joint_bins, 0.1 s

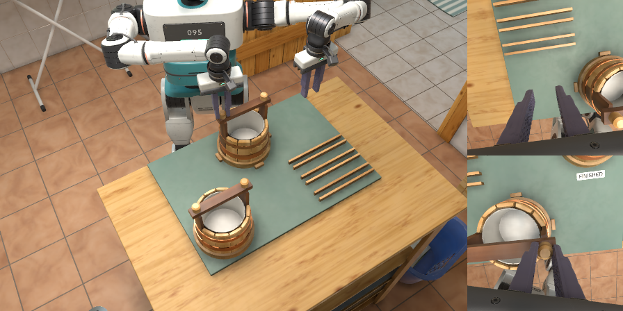R joints 110 -3 -85 76 -71 98 -112, 404 82 245, 0 0 -100, 23 -97 0, 23. L joints 134 76 -105 115 -68 111 69, 341 370 265, 0 0 -100, 48 -88 0, 36. Torso joints 384. Base. Camera 1321 109 1282, -58 0 -81, 4 100 -2

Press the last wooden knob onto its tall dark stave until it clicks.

128 128 128 128 128 128 128 72 128 128 128 128 128 128 128 71 128 128 128 128
